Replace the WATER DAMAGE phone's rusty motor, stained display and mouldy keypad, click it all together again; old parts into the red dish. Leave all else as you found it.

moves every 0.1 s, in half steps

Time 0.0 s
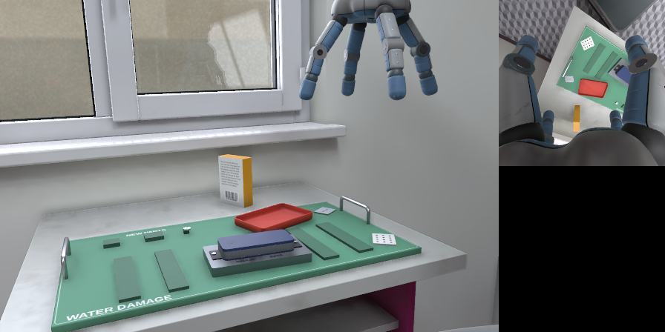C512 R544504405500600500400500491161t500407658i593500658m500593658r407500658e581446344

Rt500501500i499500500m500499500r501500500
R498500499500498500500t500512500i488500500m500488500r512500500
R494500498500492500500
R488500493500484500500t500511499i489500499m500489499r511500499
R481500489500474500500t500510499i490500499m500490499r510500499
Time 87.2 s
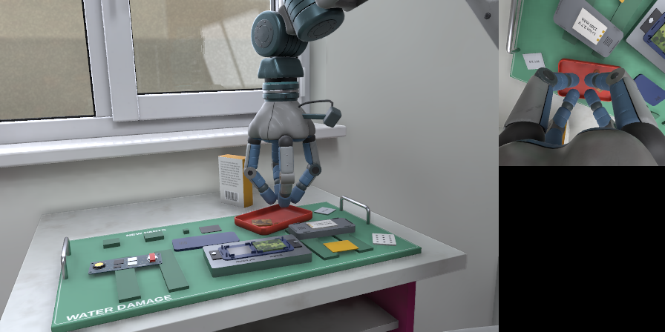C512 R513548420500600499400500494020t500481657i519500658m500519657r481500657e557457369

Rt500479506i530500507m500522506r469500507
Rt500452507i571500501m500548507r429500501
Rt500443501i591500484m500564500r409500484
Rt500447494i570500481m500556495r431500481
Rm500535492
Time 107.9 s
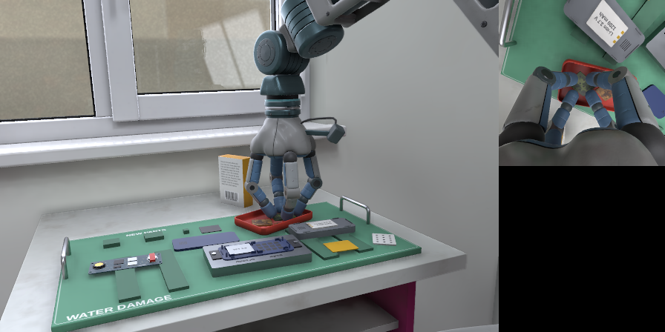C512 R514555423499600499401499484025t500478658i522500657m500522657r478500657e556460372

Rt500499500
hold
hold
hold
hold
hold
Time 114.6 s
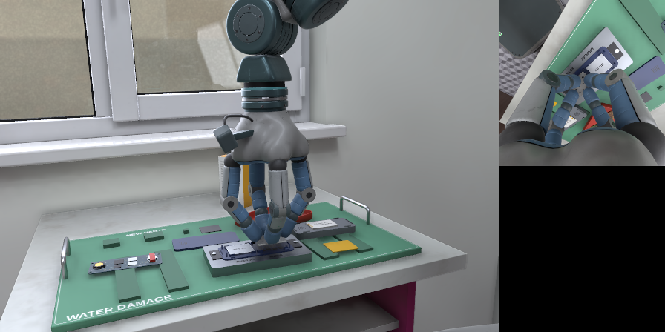C512 R505550384500600499474501597013t500485658i518500658m500516658r479500658e560450353

R498508499
R498508499
R500508500
R500506500
R500504500
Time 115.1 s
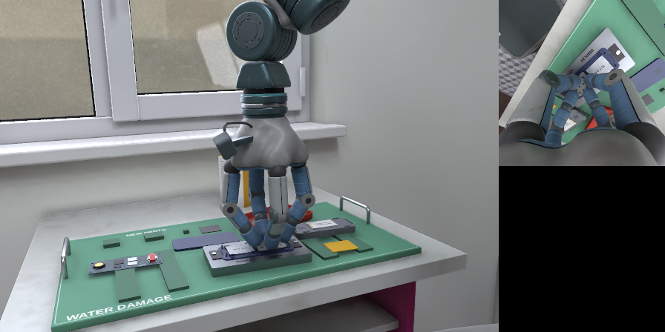C512 R505552384500600499474501596013t500485658i518500658m500516658r479500658e559450353

R500502500
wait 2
Ri498500499m500499499
Rt500498499i500500499m500501499r501500499
Rt500495500i502500500m500504500r501500500
Rt500494500i503500500m500505500
Ri503500500
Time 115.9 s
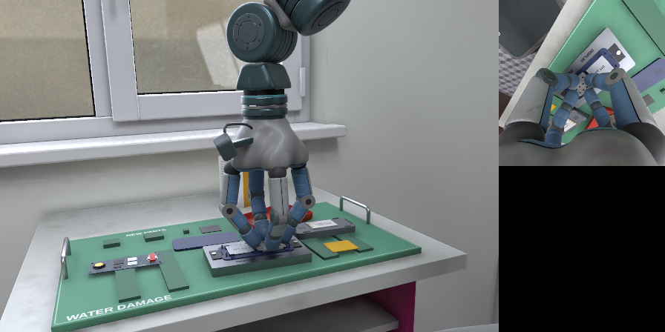C512 R505552384500600499474501596019t500481657i519500658m500519658r479500658e559451353

hold
hold
hold
R500496500
R500492500
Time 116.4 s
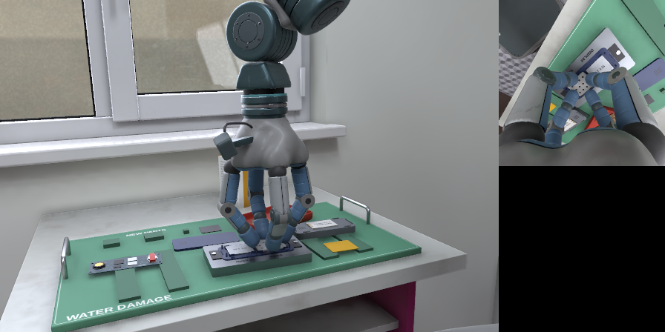C512 R505551384500600499474500596024t500479657i521500658m500521658r479500658e559450353

R500484500
R500478500r500500499
R500480500
R500486500
hold
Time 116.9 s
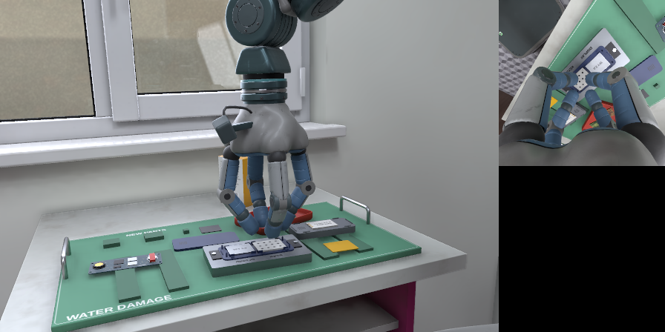C512 R505547384500600500474500596024t500479657i521500658m500521658r479500657e561450352

Rr500500501
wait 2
Rt500497501i505500502m500504501r495500502
Rt500479506i527500507m500521506r474500507
Rt500456506i569500501m500547506r431500501
Rt500441501i590500484m500562500r410500484
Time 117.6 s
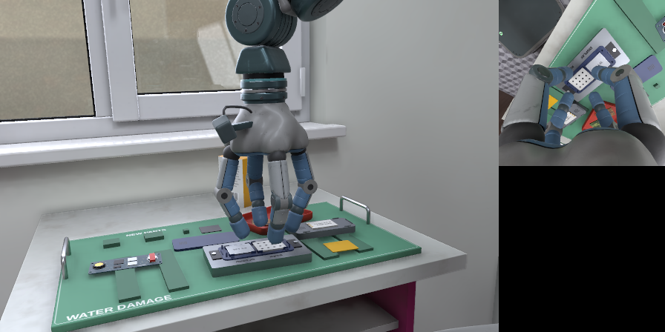C512 R505547384500600499474500596062t500459663i546500664m500539663r455500665e561450352

Rt500451495i572500479m500554494r427500479
Rt500468493i545500477m500534493r455500477
hold
Ri511500491
Rr495500495
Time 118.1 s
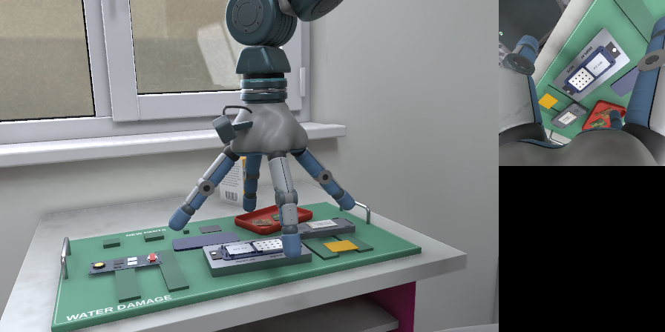C512 R505547384500600499474500596161t500407657i621500641m500593658r379500641e561450352

R502500501t500512500m500489500
R506500501i501500499
R511500500t500511500m500489500
R516500503t500510499m500491499
R524502504t500511500m500490499
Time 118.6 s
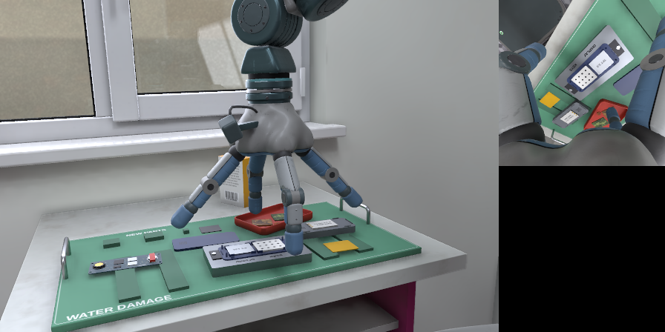C512 R507547384500600499474500596141t500421658i624500638m500580658r376500638e562449352

R533502505t500511500m500490500
R536502507t500512500m500489500
R540502508t500512500m500489500
R543502507t500511500m500489500
R541502507t500512500m500489500
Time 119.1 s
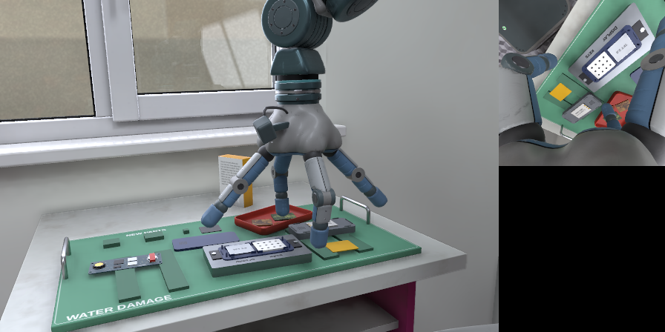C512 R517548386500600499474500596106t500439658i624500638m500564658r376500638e569448350

R541504507t500512500m500489500
R541504507t500512500m500489500
R541506507t500512500m500488500
R538508508t500512500m500488500
R531512504t500513500m500487500
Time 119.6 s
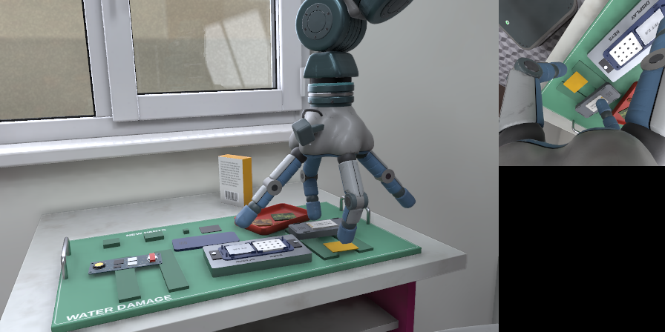C512 R528549388500600499474501596072t500458658i624500638m500548658r376500638e575448348

R521514502t500513500m500487500
R512514503t500513500m500487500
R504512502t500513500m500487500
R500508500t500512500m500487500
Rt500506500m500487500
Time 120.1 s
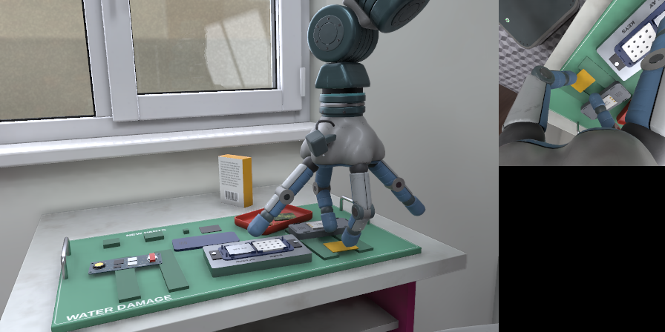C512 R531553389500600499474501596033t500478658i624500638m500530658r376500638e575448348

Rt500503499m500496499
Rt500504499i497500503m500496498r503500503
Rt500502499i499500500m500497499r501500500
R500504500t500503499i498500502m500494498r503500503
R500512500i498500502r503500502
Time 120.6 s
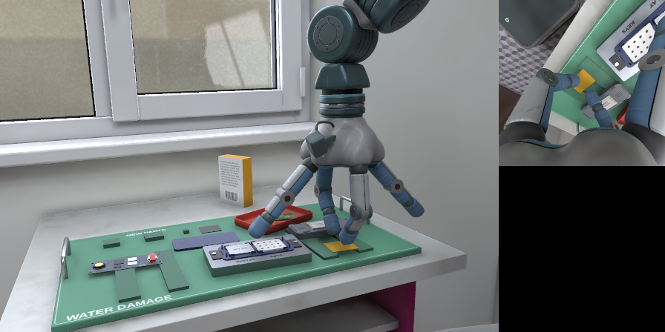C512 R531553388500600499474500596019t500483657i623500639m500521657r377500639e575448348

R500516500i496500503r504500503
R500512500i496500503r504500503
Rt500499500i503500497m500502501r496500497
R500502500t500501500i501500499m500499500r499500499
Rt500502501i505500496m500499502r495500496
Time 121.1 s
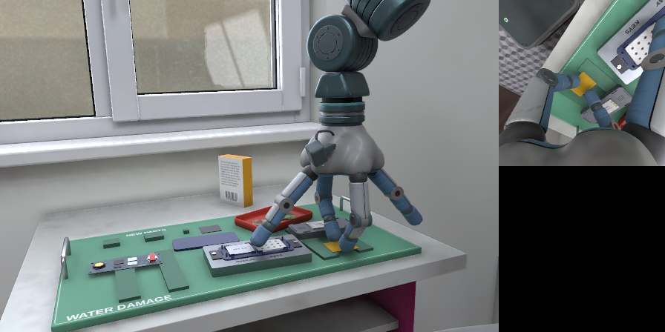C512 R531555389500600499474501596017t500483656i621500640m500519656r379500641e574448349

hold
Rt500503501m500498501
Rt500504501m500496501
Rt500499500m500496500
Rt500501499m500498499
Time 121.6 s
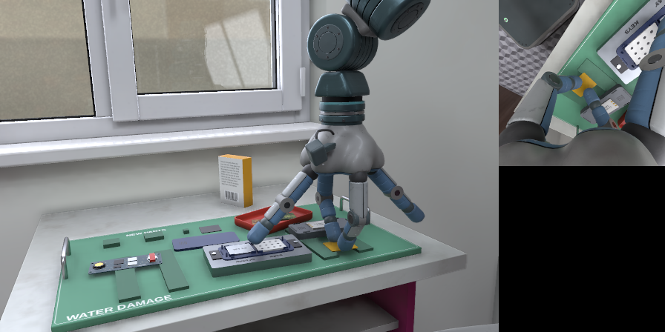C512 R531555389500600500474500596011t500486658i624500638m500516658r376500638e574448349

Rt500503498i497500503m500496497r503500503
Ri495500504r505500504
Ri495500505r505500505
Ri495500504r504500504
Ri494500505r506500504
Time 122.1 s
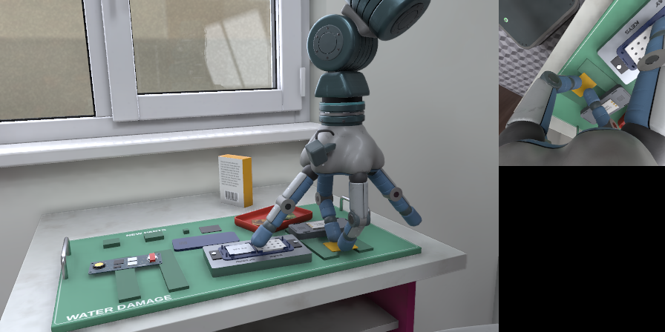C512 R531555388500600499474501596011t500487657i618500643m500517657r381500643e574448349

R500500500i496500503r503500502
R502490501i496500503r502500502
R502480501i498500501r504500503
R500470500i498500502
R494464499i497500502r502500501
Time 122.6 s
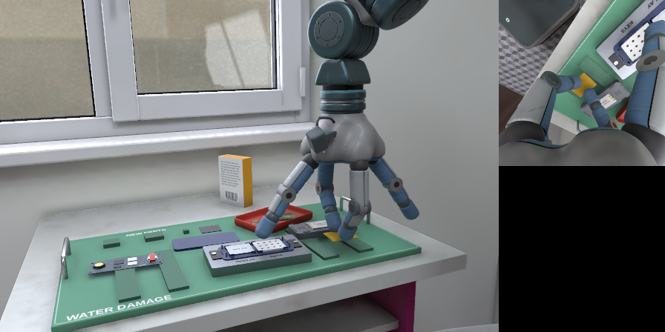C512 R531550388500600500474500596011t500487657i614500647m500517657r387500647e576448348

R468470493r501500501
R438480488i500500499r501500501
R415492485500498500500i499500500
R408498482r499500499
R418506484
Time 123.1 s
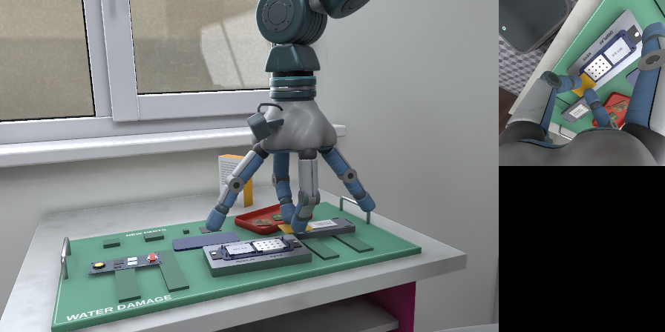C512 R512547385500600500473500596011t500487657i611500648m500517657r388500648e567448350

R438510488
R466514494r501500500
R486516496499498502500
R496510500
hold
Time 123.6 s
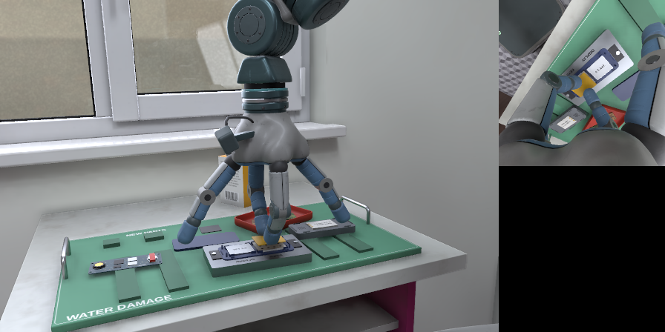C512 R505550384500600499472501596011t500487657i611500648m500517657r388500647e560450353

R500500500
hold
hold
R500504500
R502506501
R502506501
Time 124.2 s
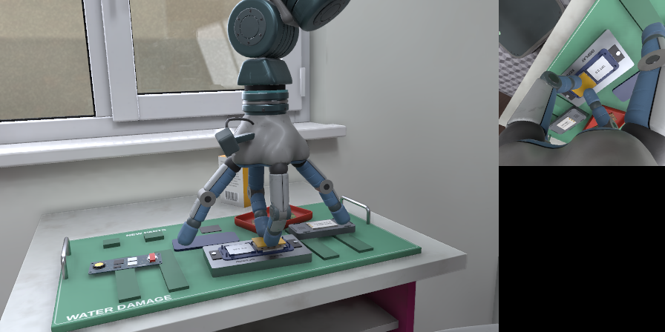C512 R505551384499600499472501596011t500487657i611500648m500517657r388500647e560450353

R500504500
R500504500
R500504500
R500504500
hold
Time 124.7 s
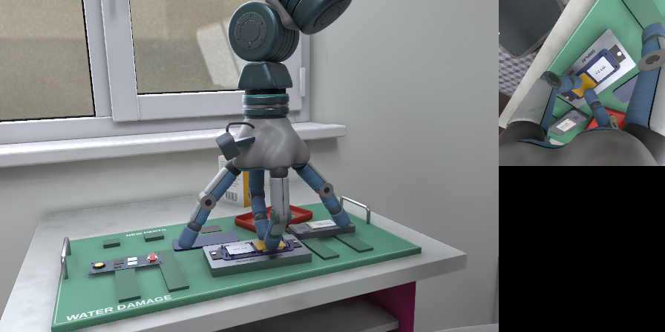C512 R505552384499600499472500596011t500487657i611500648m500517657r388500647e559450353

hold
Rt500502498i502500499m500496498r499500500
Rt500500499i506500496m500498499r494500496
Rt500497500i509500494m500499500r490500492
Rt500496501i510500492m500501501r489500491
Rt500496501i508500493
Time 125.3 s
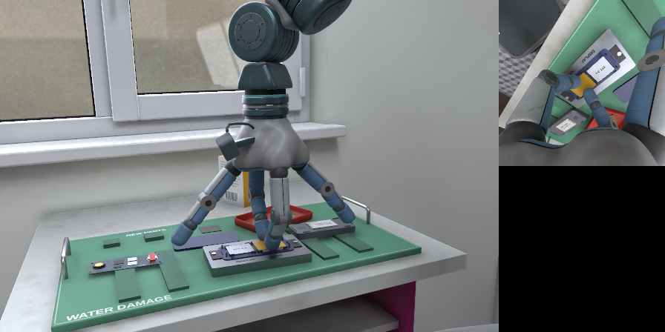C512 R505552384499600499472500596013t500484657i621500641m500516657r378500640e559450353

hold
Rt500499500
Rm500502501
hold
R500498500
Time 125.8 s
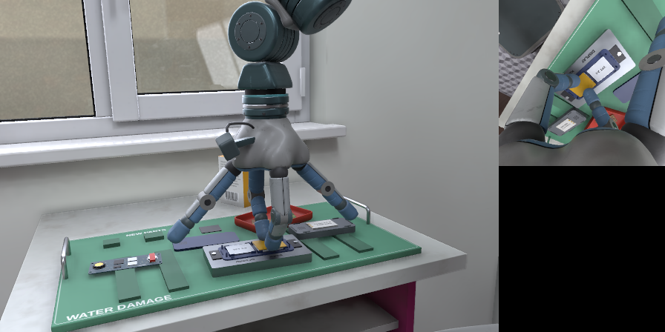C512 R505552384499600499472500596015t500483657i624500638m500516657r376500638e559450353

R500494500
R500484500
R500476500m500499500
R500480500m500499500
R500486500
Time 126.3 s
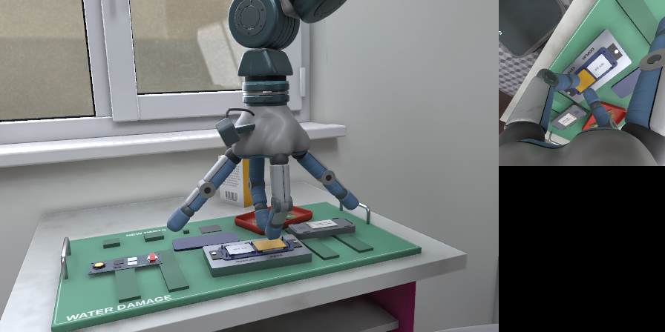C512 R505548384499600499472500596015t500483657i624500638m500517658r376500638e561449352

hold
hold
hold
Rt500498501i499500500m500502500r501500501
Rt500483506i494500505m500517505r507500506
Rt500456507i483500512m500544507r517500513
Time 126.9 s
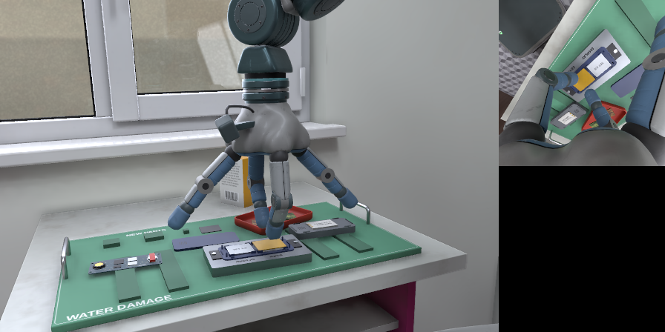C512 R505547384499600499472501596032t500473661i621500641m500525660r379500641e561449352

Rt500443503i475500516m500565502r526500517
Rt500441494i475500514m500562495r525500514
Ri483500509r517500509
hold
hold
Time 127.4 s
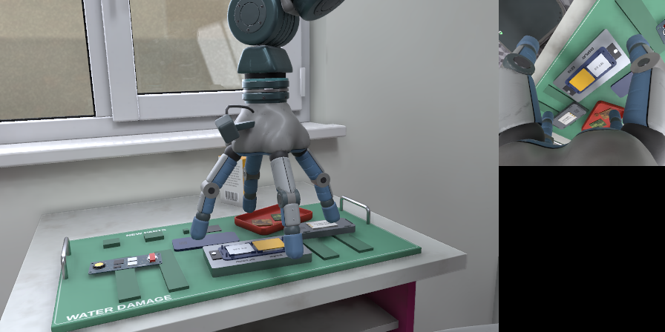C512 R505547384499600499472501596161t500407658i594500657m500592658r406500657e561449352

hold
R498500504t500510500i489500500m500491499r510500500
R494500508t500512500i487500500m500488500r512500500
R487500516t500512500i488500500m500489500r511500500
R482500523t500511500i489500500m500489500r511500500
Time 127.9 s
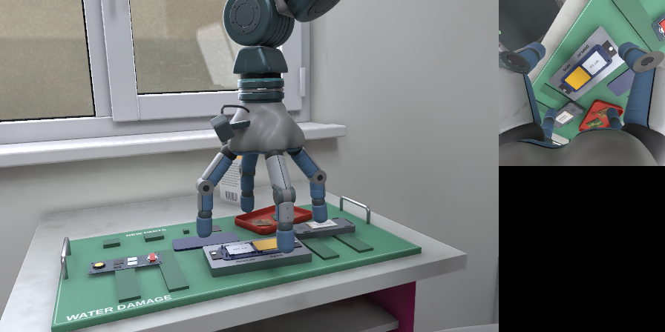C512 R503547386499600499472501596143t500419658i581500658m500582658r418500658e560449353

R475502533t500512500i488500500m500489500r511500500
R470502539t500511500i489500500m500489500r511500500
R467502542t500511500i489500500m500489500r511500500
R463502545t500511500i489500500m500489500r511500500
R462504547t500511500i489500500m500489500r511500500e463524530
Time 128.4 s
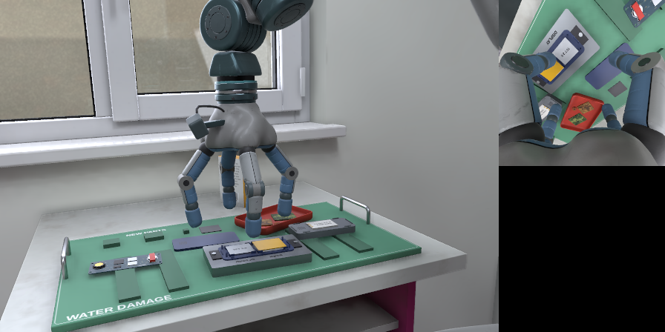C512 R494548397500600499472501596110t500437658i565500658m500566658r434500658e550453360

R465504546t500511500i489500500m500489500r511500500e466526529
R465502546t500512500i489500500m500489500r511500500
R463504545t500512500i488500500m500489500r511500500
R466508544t500512500i488500500m500488500r512500500
R470512539t500512500i488500500m500488500r512500500
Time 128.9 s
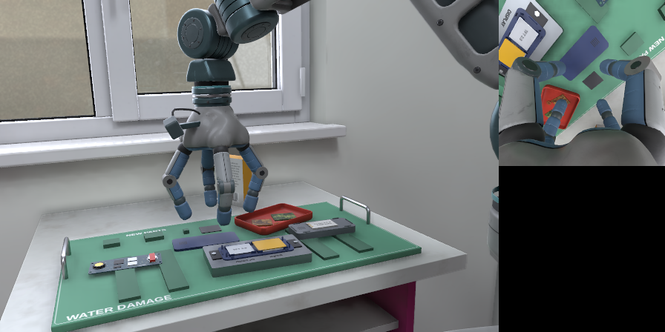C512 R485549409500600499472501596076t500455658i548500658m500550658r450500658e540460368

R477516529502498501500t500513500i488500500m500487500r513500500
R486520518t500513500i487500500m500487500r513500500
R494518508t500513500i487500500m500487500r514500500
R497512503t500513500i487500500m500487500r514500500
R498508499t500512500i487500500m500486500r513500500
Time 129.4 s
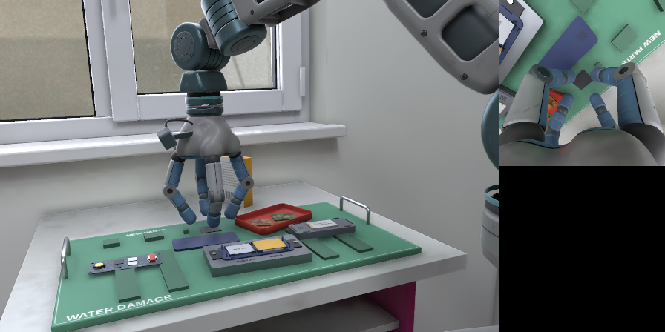C512 R482553413500600499471500596037t500475658i530500658m500531658r469500658e536463371

Rt500506499i487500499m500486499r514500499
Rt500503498i496500498m500496498r505500498
Rt500504498i496500498m500497498r504500498
R500500500t500501500i498500499m500498499r502500499
R500508500t500502500i495500499m500495499r505500499
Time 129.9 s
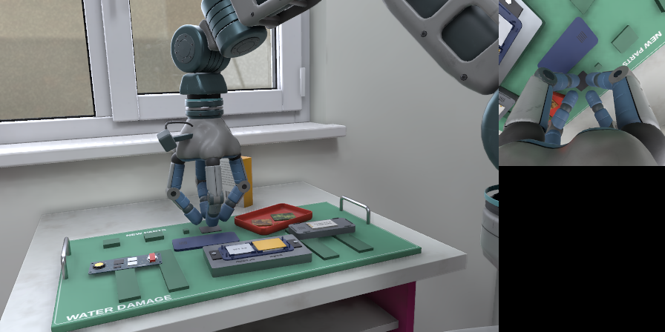C512 R482554413499600500471500596021t500481656i521500656m500522656r478500656e536463371

R500516500m500495499
R500514500
R500508500
R500504500t500501500m500499500
Rt500499501i502500502m500502502r499500502
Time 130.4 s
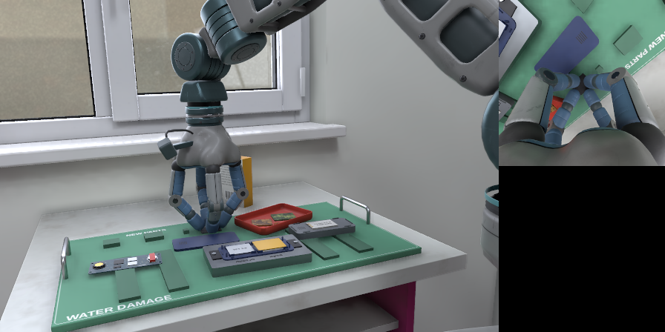C512 R482556413499600499471500596017t500482657i518500656m500518656r482500656e535464372

Rt500501500i499500500m500499500r501500500
hold
Rt500502499i497500499r502500499
Rm500498499
Rm500499500
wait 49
R500490500
R500478500
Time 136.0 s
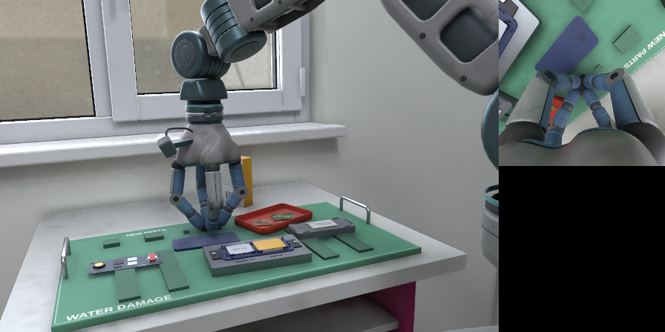C512 R482555413499600500471500596013t500484656i517500656m500516656r483500656e535464372

R500468500
R502464496
R511470474500502500500
R523478447
R532486425
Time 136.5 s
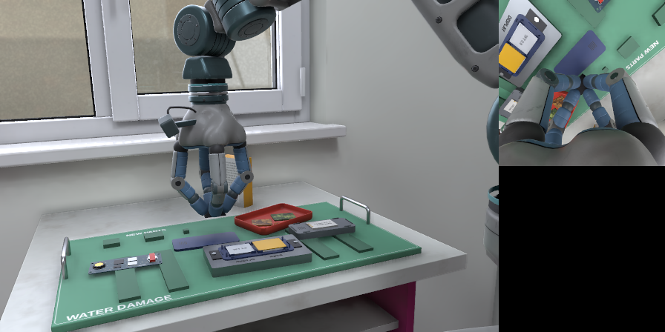C512 R485547405499600500472500596013t500484656i517500656m500516656r483500656e540459367

R535492413
R535498413498502499500
R534500417
R529504432
R522510449
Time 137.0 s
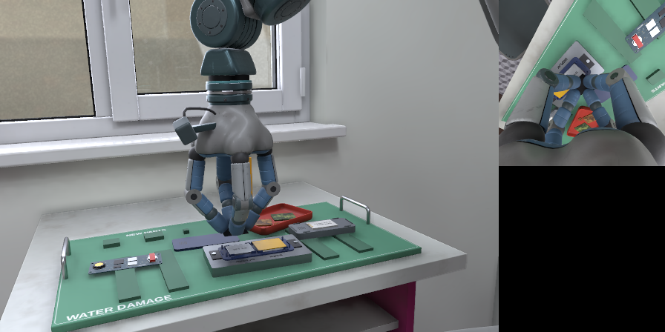C512 R494548384499600500473500596013t500484656i517500656m500516656r483500656e552451355

R513514471
R504514486
R502510496
hold
R499500502500502500500
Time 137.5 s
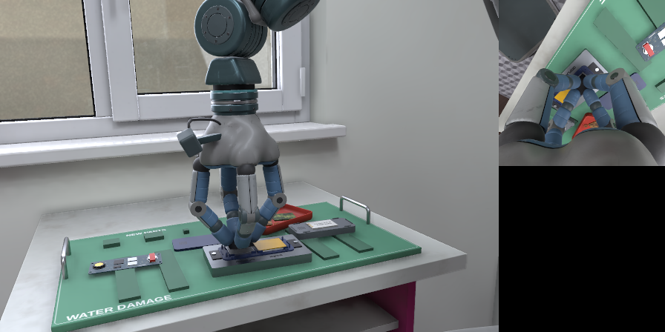C512 R495550381499600499473501596013t500484656i517500656m500516656r483500656e553451354

hold
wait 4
R501502498
R501504498500498500500
R500506500
R500506500
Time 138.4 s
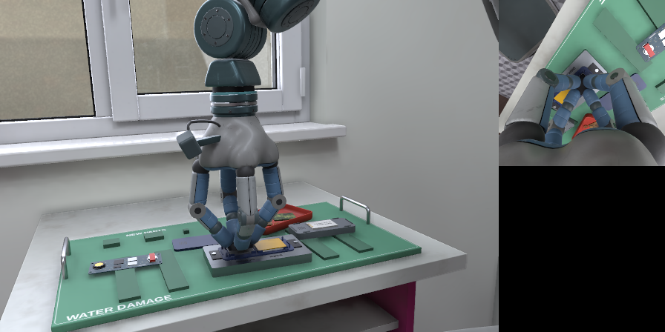C512 R495551381499600499473500596013t500484656i517500656m500516656r483500656e552451354

R500504500
R500504500
hold
hold
hold
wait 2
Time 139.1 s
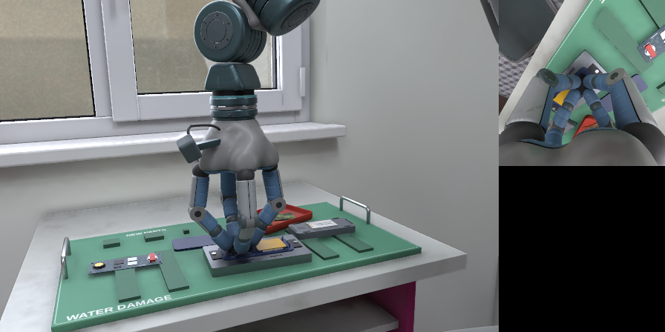C512 R495552381499600499473500596013t500484656i517500656m500516656r483500656e552451354

Rt500498501i503500501m500503501r498500501
hold
Ri502500501
hold
Ri501500500
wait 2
R502490501t500499500m500501500
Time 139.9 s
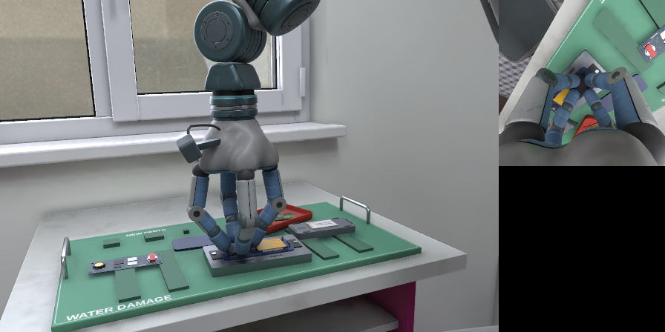C512 R495552381500600499473501596018t500482657i519500657m500519657r481500657e552451354

R502478501t500494501i505500501m500506501r495500501
R500468500t500487501i511500501m500512501r488500501
R494466499500502500500t500485501i513500501m500514501r486500501
R475476498500516500500i510500500m500510500
R452488499500530500500t500495500i506500500r494500500
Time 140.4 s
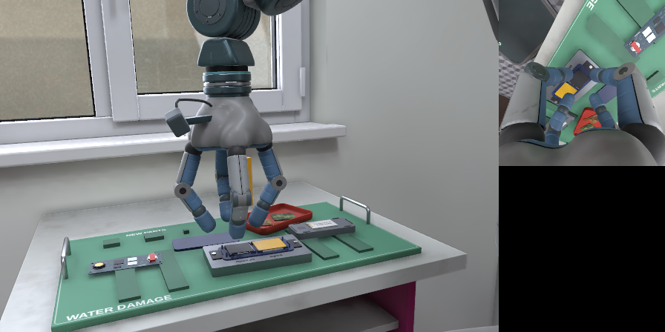C512 R492544381499600499481500598047t500467658i532500658m500532658r468500658e553450353

R431500499500540500500
R420508498499546497500e432524516
R414512498500550500500
R416514497500550500500
R421514497500548500500
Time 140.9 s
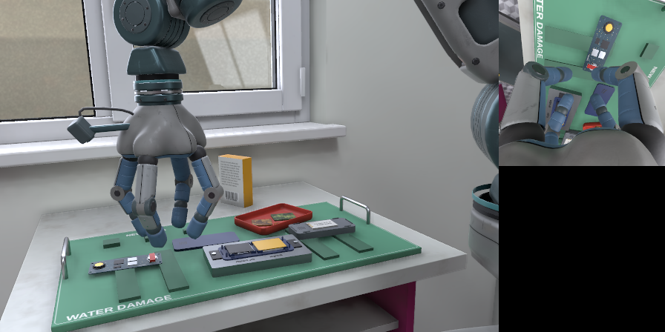C512 R470547381500600499525501597048t500466658i534500658m500534657r466500658e535456357

R426516499502544501500
R440516498501536503500
R453518497501528503500
R472518499500516500500
R487516499500506500500
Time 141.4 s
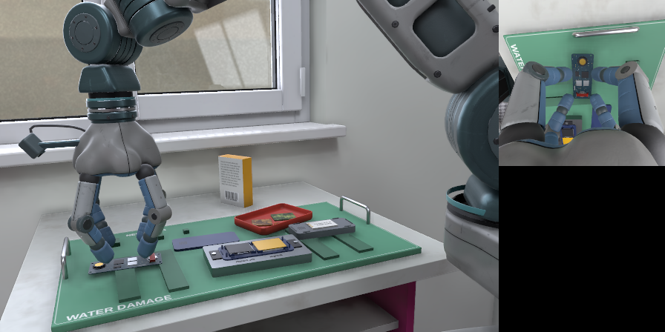C512 R457552380500600499549501587048t500466658i534500658m500534657r466500658e521461358

hold
R502502501
hold
R500500500
hold
R498508499
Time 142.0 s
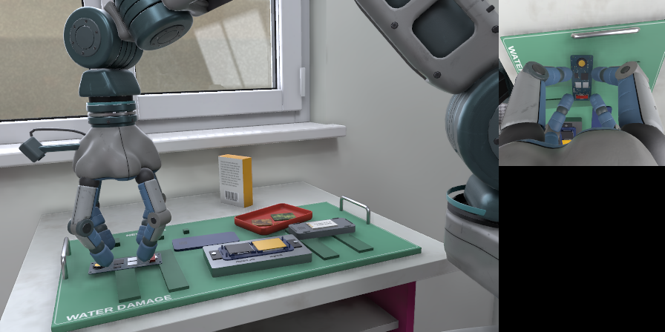C512 R457552380500600499549501587048t500466658i534500658m500534657r466500658e521461358

R498514499
R498514499
R500508500
R500504500
hold
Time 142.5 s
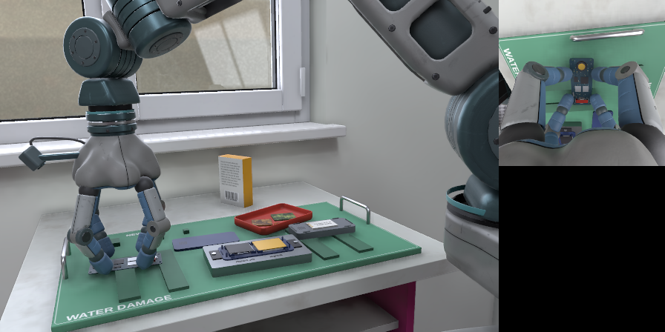C512 R457555380500600499549501587048t500466658i534500658m500534657r466500658e520462359

Rt500506500i495500500m500495500r506500500
hold
Rt500506500i495500500r506500500
Rt500501500i499500500m500501500r506500500
Rt500503499i497500499m500498500r503500499
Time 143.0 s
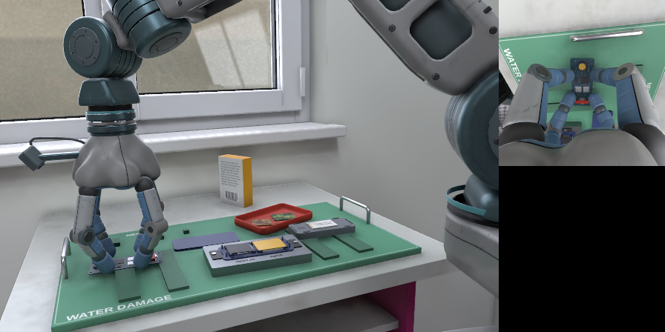C512 R457555380500600499549501587041t500470658i531500658m500531658r472500658e520462359

hold
hold
Rm500498499
hold
hold
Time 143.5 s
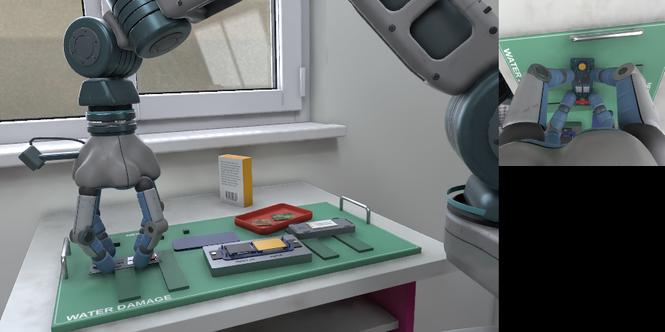C512 R457555380500600499549501587041t500471658i531500658m500530658r472500658e520462359

Rt500502499i497500499r501500499
Rt500499499i500500499m500501499r498500499
Rt500496499i502500499m500503500r495500500
Rt500495499i503500499m500504500r494500500
hold
Rt500498500i502500500
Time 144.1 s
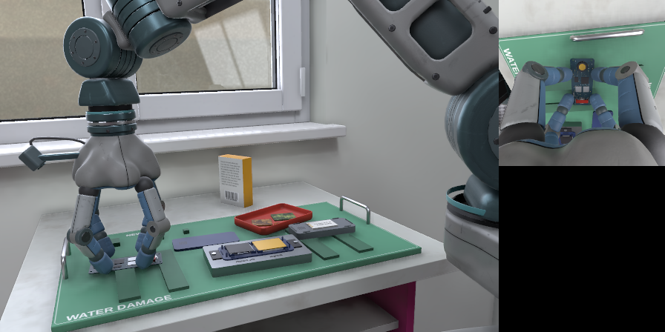C512 R457555380500600499549501587049t500466657i534500657m500534657r466500657e520462359

hold
hold
R500490500
R502478501i499500500m500499500r501500500
R502468501t500501500i497500499m500497499r503500499
R504464500500498500500t500504500i496500500m500495500r505500500
